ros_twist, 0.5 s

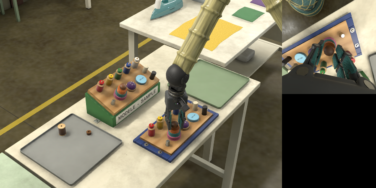R 593 -281 98, 0 -1 -100, 97 25 0, 37. Base. Camera 578 1019 1204, 9 -80 -60, -99 -11 0

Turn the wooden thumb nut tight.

twist: {linear: {x: 0.000, y: 0.000, z: -0.001}, angular: {x: 0.00, y: 0.00, z: 0.01}}
gripper: {position: 0.000}
cmd_vel: {linear: {x: 0.000, y: 0.000}, angular: {z: 0.000}}
